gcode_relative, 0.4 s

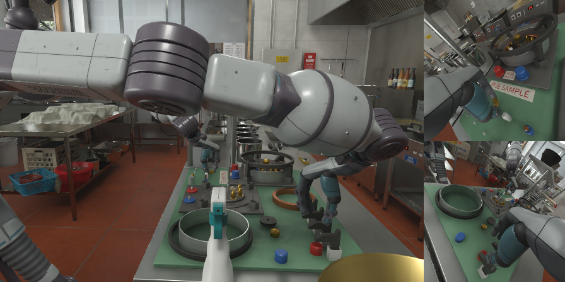R 853 -188 128, -1 2 -100, -38 92 2, 45, tips 21 25 154, 30 91 155, 6 91 155. L 634 412 44, 2 2 -100, -74 -67 -3, 10, tips 21 -37 153, 23 -79 155, 9 -56 79. Camera 530 -849 466, 8 97 -22, 100 -9 1

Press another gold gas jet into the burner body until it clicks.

T1 G91 G1 X0.1 Y0.0 Z0.0 A0.0 B0.0 C0.0 S45.5
T2 G91 G1 X-0.6 Y-1.0 Z-7.5 A0.0 B0.0 C0.0 S0.0
T2 M100 (middle) 0.0 -0.1 3.8
